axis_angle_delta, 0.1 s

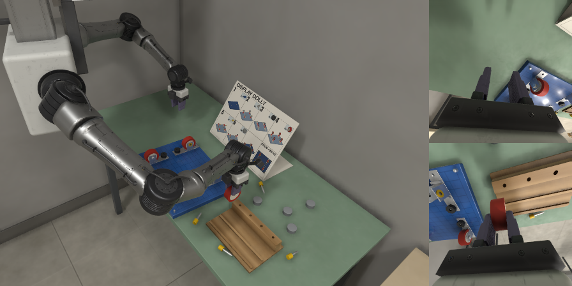R 537 -388 154, 0 -1 -100, 23 -97 1, 24. L 509 210 149, 0 0 -100, 46 -89 0, 36. Base. Camera 114 -1117 1052, 32 70 -63, 93 -37 6

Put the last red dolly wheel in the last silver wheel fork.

right position: 0.3 6.2 1.0; rotation: 0.00 0.00 -1.00 1.0; gripper: 0.0
left position: 0.0 0.0 0.0
base: 0.0 0.0 0.0
